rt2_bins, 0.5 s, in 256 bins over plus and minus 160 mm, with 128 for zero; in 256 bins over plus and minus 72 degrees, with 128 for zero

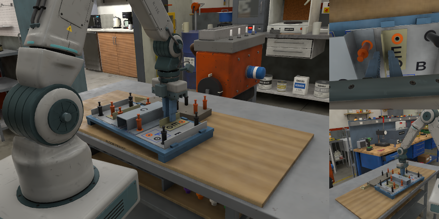R 455 -69 928, -1 2 -100, -33 -95 -1, 15. Camera -271 -437 1254, 83 44 -35, 45 -89 -5

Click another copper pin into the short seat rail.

0 148 122 180 128 128 128 221
